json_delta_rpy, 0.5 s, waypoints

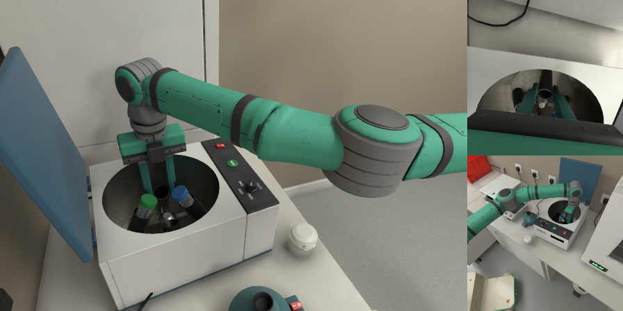R 780 261 99, -1 0 -100, -66 -75 1, 38. Camera 436 643 576, 31 -74 -59, -91 -41 3

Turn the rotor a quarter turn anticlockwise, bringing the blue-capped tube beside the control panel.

{"arm": {"position": {"x": -0.1, "y": 0.2, "z": -0.2}, "rotation": {"roll": 0.3, "pitch": -0.2, "yaw": 0.0}, "grip": 0.50}}
